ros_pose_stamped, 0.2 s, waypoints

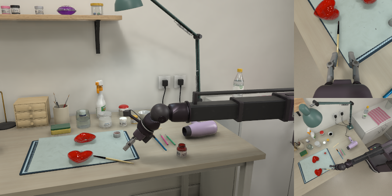R 201 924 66, 34 58 -74, 86 -50 0, 27. Camera -693 1089 508, 93 -25 -26, -26 -96 0
pose: {position: {x: 0.2012, y: 0.9244, z: 0.0659}, orientation: {x: -0.809, y: -0.466, z: -0.311, w: 0.177}}
gripper: {position: 0.0268}

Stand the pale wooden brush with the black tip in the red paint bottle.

pose: {position: {x: 0.2036, y: 0.9672, z: 0.0654}, orientation: {x: -0.821, y: -0.445, z: -0.315, w: 0.168}}
